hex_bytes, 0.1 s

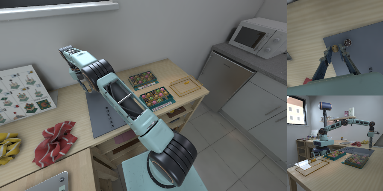R -409 561 558, 0 100 2, 90 -1 44, 27. Base. Camera 626, 0 75 66, 100 0 0

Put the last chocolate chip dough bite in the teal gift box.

76D8F3790800800800CEF800800800
